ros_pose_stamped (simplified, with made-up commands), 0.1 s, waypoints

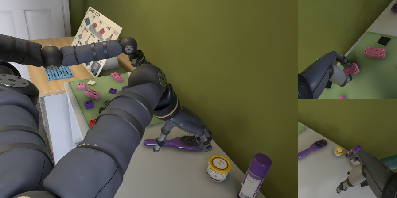R 370 -450 1050, 0 0 -100, 88 -48 0, 96, tips 15 -12 123, 21 106 124, 4 106 125, -13 107 122, -28 104 102. L 696 -37 888, 0 0 -100, -81 59 0, 25, tips 15 -26 124, 24 -66 125, 6 -67 125, -10 -41 58, -21 -40 53. Base. Camera -37 -701 1492, 62 56 -56, 71 -70 9
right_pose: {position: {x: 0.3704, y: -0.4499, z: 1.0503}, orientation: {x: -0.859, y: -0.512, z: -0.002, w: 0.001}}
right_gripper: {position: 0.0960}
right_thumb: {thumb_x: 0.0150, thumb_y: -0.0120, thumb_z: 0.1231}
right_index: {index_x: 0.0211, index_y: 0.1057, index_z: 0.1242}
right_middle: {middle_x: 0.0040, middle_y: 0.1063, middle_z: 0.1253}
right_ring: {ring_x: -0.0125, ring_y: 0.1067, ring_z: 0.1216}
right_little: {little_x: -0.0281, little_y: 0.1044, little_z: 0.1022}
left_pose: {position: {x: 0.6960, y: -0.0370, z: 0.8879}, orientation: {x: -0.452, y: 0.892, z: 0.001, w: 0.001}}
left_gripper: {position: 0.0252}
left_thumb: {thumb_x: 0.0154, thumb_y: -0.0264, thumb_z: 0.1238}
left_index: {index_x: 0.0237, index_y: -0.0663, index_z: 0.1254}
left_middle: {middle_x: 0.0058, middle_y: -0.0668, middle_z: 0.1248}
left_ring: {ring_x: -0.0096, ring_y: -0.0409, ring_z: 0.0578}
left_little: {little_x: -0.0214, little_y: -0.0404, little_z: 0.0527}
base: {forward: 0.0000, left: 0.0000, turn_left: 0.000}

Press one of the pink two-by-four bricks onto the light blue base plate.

right_pose: {position: {x: 0.3707, y: -0.4493, z: 1.0505}, orientation: {x: -0.859, y: -0.512, z: -0.002, w: 0.001}}
left_pose: {position: {x: 0.6824, y: -0.0118, z: 0.9141}, orientation: {x: -0.453, y: 0.891, z: -0.003, w: 0.000}}
left_gripper: {position: 0.0109}
left_thumb: {thumb_x: 0.0200, thumb_y: -0.0649, thumb_z: 0.1063}
left_index: {index_x: 0.0210, index_y: -0.0450, index_z: 0.1179}
left_middle: {middle_x: 0.0052, middle_y: -0.0487, middle_z: 0.1168}
left_ring: {ring_x: -0.0101, ring_y: -0.0414, ring_z: 0.0566}
left_little: {little_x: -0.0212, little_y: -0.0409, little_z: 0.0517}
base: {forward: -0.0005, left: 0.0000, turn_left: 0.000}
